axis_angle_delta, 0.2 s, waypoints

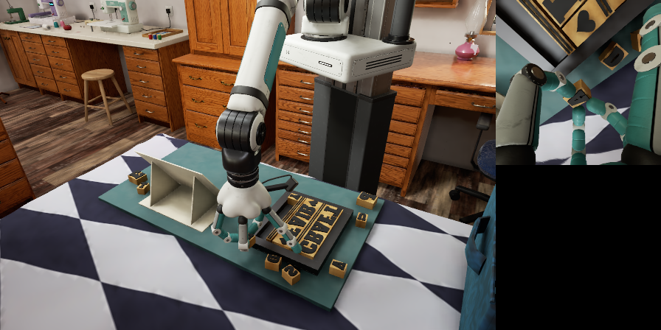R 590 392 60, 0 0 -100, 94 34 0, 22, tips 0 -19 132, 104 -34 137, 11 16 133, -11 16 132, -105 -34 136. Base. Camera 847 866 567, -42 -74 -52, -86 51 -4

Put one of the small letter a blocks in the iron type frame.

position: -1.6 -0.7 1.1; rotation: 0.00 0.00 1.00 17.0; gripper: 0.7; thumb: 0.0 0.3 -0.1; index: -0.1 0.0 0.1; middle: 0.0 -0.3 -0.2; ring: 0.1 -0.2 -0.1; little: 0.1 0.0 0.1
base: 0.0 0.0 0.0
